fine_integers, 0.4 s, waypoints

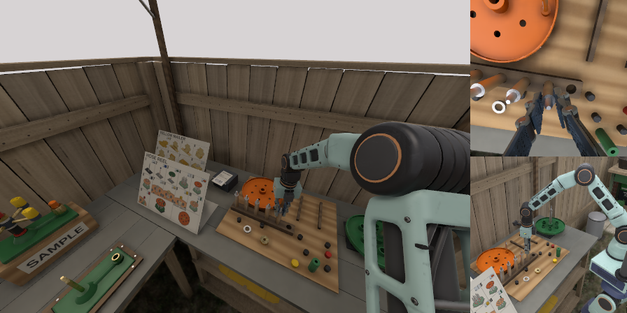R 460 312 118, 1 0 -100, 60 -80 0, 20. Base. Camera -12 191 727, 64 52 -57, 63 -77 0
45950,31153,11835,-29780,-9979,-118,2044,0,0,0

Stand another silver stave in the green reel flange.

46130,30508,17893,-29828,-9563,-108,47,15,2,3
